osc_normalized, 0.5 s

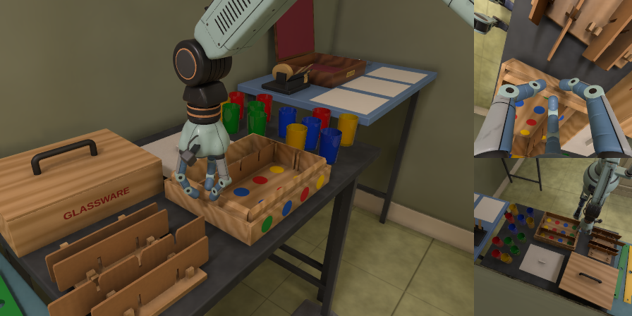R 557 36 97, -1 0 -100, 100 6 -1, 25, tips 0 -21 146, 17 10 147, -18 10 147. Base. Camera 90 420 482, 63 -63 -46, -70 -72 3

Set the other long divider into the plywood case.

[-0.167, 0.440, -0.021, 0.006, -0.007, -0.014, 0.64, 0.000, 0.000, 0.000, 0.000, 0.000, 0.000, 0.000, 0.000, 0.000, 0.000, 0.000, 0.000]
